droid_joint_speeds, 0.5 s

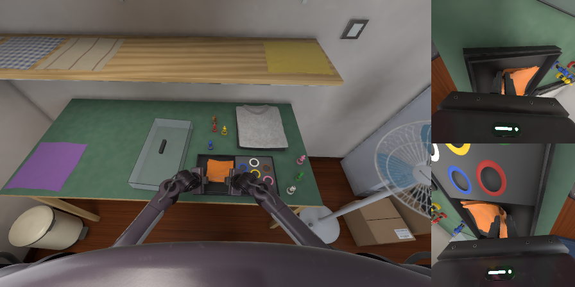R joints 1 16 -33 82 -15 -42 -37, 467 -59 30, 42 27 -87, -91 10 -41, 13. L joints 0 11 -26 80 -18 -43 -46, 470 51 29, 39 -30 -87, 92 3 40, 5. Torso joints 901. Base. Head 0 54. Camera 126 0 822, 58 0 -81, 0 -100 0

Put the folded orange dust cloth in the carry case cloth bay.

[-0.01, 0.00, -0.01, 0.01, 0.02, -0.01, 0.00, 0.72, -0.01, 0.00, 0.00, 0.01, 0.01, 0.00, 0.00, 0.72, 0.000, 0.000, 0.000, 0.000, 0.00, 0.00]
